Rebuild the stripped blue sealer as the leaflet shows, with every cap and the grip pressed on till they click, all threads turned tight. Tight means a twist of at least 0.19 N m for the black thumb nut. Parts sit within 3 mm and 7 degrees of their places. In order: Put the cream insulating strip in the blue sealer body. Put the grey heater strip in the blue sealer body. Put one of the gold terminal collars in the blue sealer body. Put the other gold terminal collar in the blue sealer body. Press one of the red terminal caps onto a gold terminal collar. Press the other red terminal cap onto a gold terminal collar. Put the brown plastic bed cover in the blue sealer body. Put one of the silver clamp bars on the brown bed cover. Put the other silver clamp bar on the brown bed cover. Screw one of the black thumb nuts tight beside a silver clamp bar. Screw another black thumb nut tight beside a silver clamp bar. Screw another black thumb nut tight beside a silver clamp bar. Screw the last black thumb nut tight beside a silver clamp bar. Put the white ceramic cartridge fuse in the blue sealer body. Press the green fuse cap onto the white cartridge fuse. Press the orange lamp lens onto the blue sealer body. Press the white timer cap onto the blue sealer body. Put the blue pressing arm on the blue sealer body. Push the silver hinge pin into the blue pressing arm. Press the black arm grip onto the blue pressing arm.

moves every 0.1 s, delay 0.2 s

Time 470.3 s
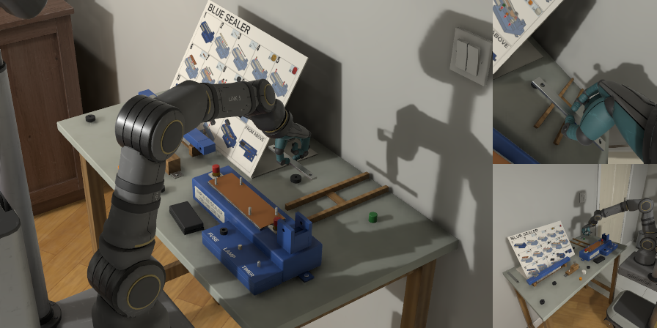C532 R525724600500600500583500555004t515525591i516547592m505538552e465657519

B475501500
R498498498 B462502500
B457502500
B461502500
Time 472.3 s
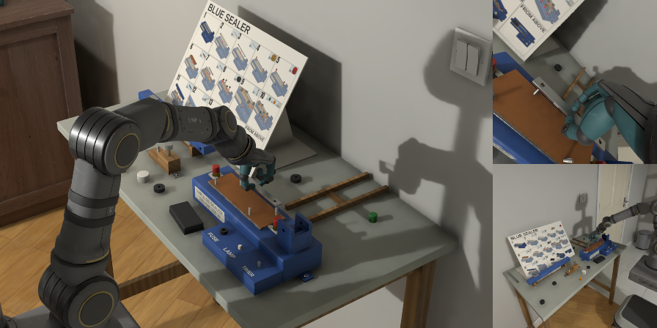C532 R507733590500600500583500556004t515525591i516547592m505538552e448658511

R501501500501499500500
R502502500501498500500
R502503500502498501500t501518489i504482486
R502503499
hold
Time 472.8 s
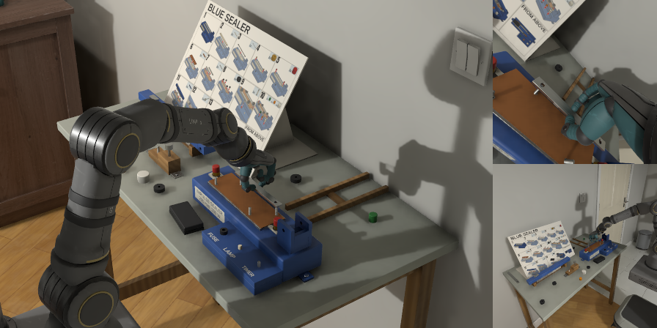C532 R508734590500600501582500557004t515525591i516547592m505538552e449658511

R500500499501500501500
hold
hold
hold
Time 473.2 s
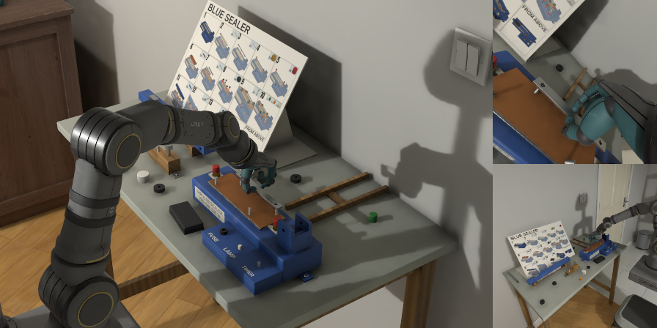C532 R508735590499600502582500557004t515525592i515547592m505538552e449658511

R501500500500499500500
R501500500500498500500
R501500500500498500500
hold
R501501500
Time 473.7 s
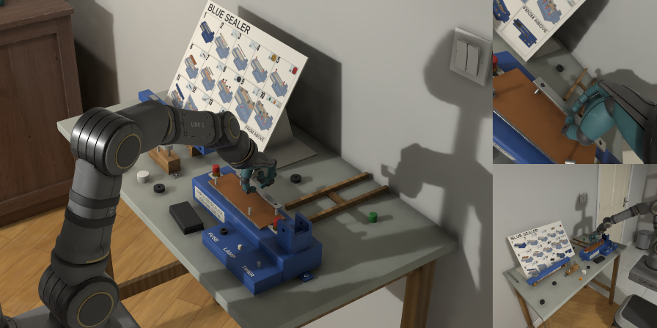C532 R508735590499600502582500558004t515525592i515547592m505538552e449658511

R501502500501499501500
R501504500
R500504499
hold
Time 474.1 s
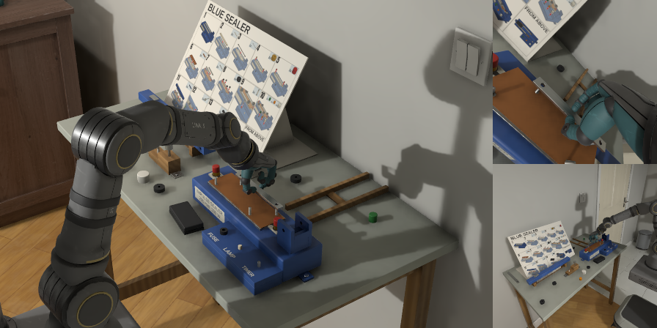C532 R508735590498600503581500559004t515525592i515547592m505538552e450658511

hold
hold
R501501500500501500500
R501502500501501500500
